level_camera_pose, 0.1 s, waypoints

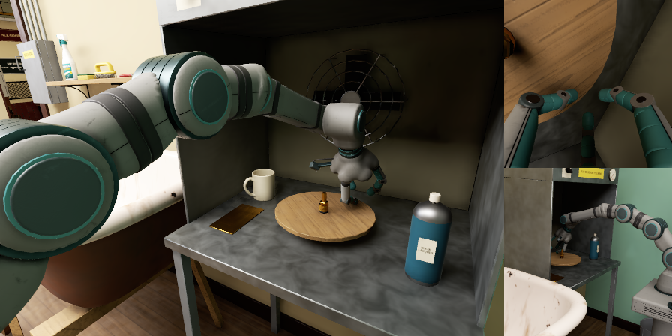R 304 357 782, 32 85 43, 62 -53 58, 42, tips 0 -30 178, 27 15 179, -27 15 179. Camera 431, -2 32 95, 100 5 0
R576589446532585543562447558042t500500500i500500500m500500500

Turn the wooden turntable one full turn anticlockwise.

R566592458528586543550449570048t500492503m501500499
